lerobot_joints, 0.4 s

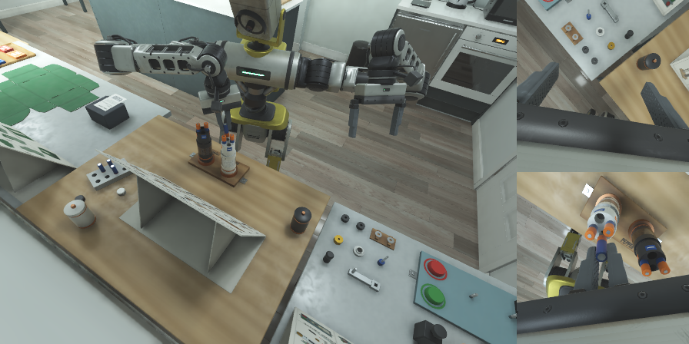R joints 107 29 -82 117 114 -91 -117, 312 -44 211, -6 11 -99, 46 -88 -12, 13. L joints 135 85 -89 127 -85 110 -121, 337 373 304, 45 16 -88, 34 -94 0, 110. Torso joints 378. Base. Camera 901 140 704, -65 -7 -75, -19 98 7
{"right_j1.pos": 107.2, "right_j2.pos": 29.3, "right_j3.pos": -82.0, "right_j4.pos": 117.2, "right_j5.pos": 114.3, "right_j6.pos": -91.2, "right_j7.pos": -116.8, "right_grip.pos": 11, "left_j1.pos": 134.5, "left_j2.pos": 84.8, "left_j3.pos": -89.3, "left_j4.pos": 126.8, "left_j5.pos": -85.0, "left_j6.pos": 109.7, "left_j7.pos": -120.8, "left_grip.pos": 100, "t1.pos": 378.3, "forward.pos": 0.0, "left.pos": 0.0, "turn_left.pos": 0.0}

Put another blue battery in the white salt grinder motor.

{"right_j1.pos": 105.7, "right_j2.pos": 29.6, "right_j3.pos": -83.0, "right_j4.pos": 118.4, "right_j5.pos": 112.2, "right_j6.pos": -90.1, "right_j7.pos": -116.7, "right_grip.pos": 7, "left_j1.pos": 134.5, "left_j2.pos": 84.8, "left_j3.pos": -89.3, "left_j4.pos": 126.8, "left_j5.pos": -85.0, "left_j6.pos": 109.7, "left_j7.pos": -120.7, "left_grip.pos": 100, "t1.pos": 378.4, "forward.pos": 0.0, "left.pos": 0.0, "turn_left.pos": 0.0}
